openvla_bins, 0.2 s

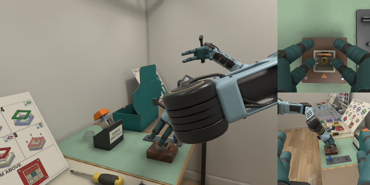R 287 -179 916, -51 32 -80, -84 1 54, 112, tips 19 -66 131, 19 66 131, -19 66 131, -19 -66 131. L 77 168 698, -42 83 37, 44 -17 88, 29, tips 19 23 131, 19 -23 131, -19 -23 132, -19 22 131. Base. Camera 378, -5 -98 -21

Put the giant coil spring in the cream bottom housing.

128 128 128 128 128 128 255 128 128 128 128 128 128 128 128 128 128 128 128 134 111 134 129 128 127 77 128 128 128 128 128 128 128 130 128 128 127 128 128 128 128
